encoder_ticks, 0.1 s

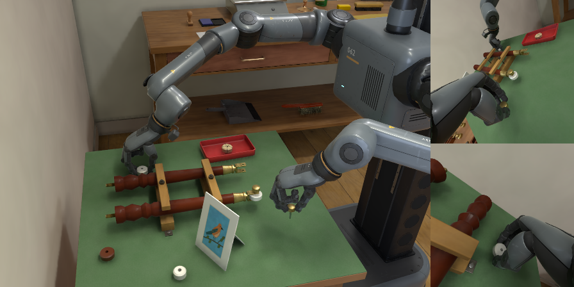R joints 92 32 -102 48 -99 50 -120, 750 -88 715, 0 0 -100, 97 -23 0, 27, tips 16 22 124, 25 65 125, 6 66 125, -13 40 66. L joints -7 83 4 140 77 -57 11, 455 252 786, 0 0 -100, -80 61 0, 11, tips 17 -32 123, 25 -60 124, 6 -60 124, -14 -43 56. Torso joints 448. Base. Camera 844 870 1422, -26 -79 -55, -95 31 0
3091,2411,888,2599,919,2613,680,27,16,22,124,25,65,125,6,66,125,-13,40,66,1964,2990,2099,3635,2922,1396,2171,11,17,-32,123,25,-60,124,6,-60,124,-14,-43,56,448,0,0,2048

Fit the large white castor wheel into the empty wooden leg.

3102,2419,889,2611,920,2625,687,12,17,31,122,25,61,124,6,63,124,-13,40,65,1963,2990,2101,3636,2922,1396,2170,0,19,-44,120,24,-53,122,6,-56,122,-13,-42,56,448,0,0,2048
